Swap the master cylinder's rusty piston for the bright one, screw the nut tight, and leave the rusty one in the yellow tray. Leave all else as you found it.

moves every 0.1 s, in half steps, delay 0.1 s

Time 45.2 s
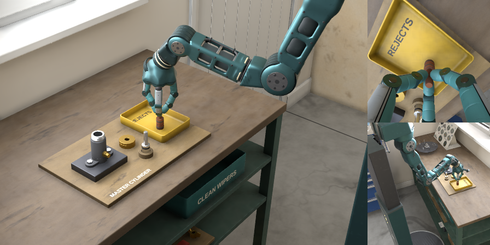C532 R490724621500600500584500446005t500490652i510506651m491505652e567677591

Rt500523485i473487480m529486478
Rt500525483i471486477m531485474
Ri471486478m531485475
Rt500519488i477489484m525488482
R500502500t500507497i492496496m509496496
R500500500t500499500i501500500m499500500
Rt500499500
Rt500499500i501501500m499501500
Rt500498500i501501500m499501500
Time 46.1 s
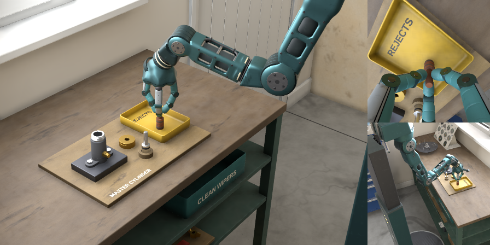C532 R490724621500600500584500446010t500488652i512507652m489506652e567677591

Rt500494500i505503500m495503500
Rt500488500i511506500m489506500
R500496500i509505500m491505500
R500488500i505503500
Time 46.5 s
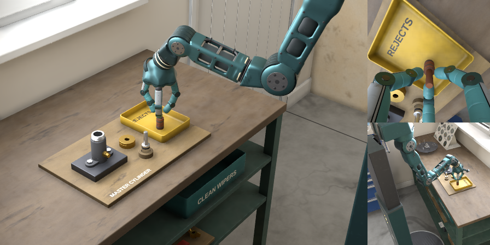C532 R490724621500600500584500446029t500477652i521512652m481511652e567677591

R500474500
R500460500
R497450496
R494454481
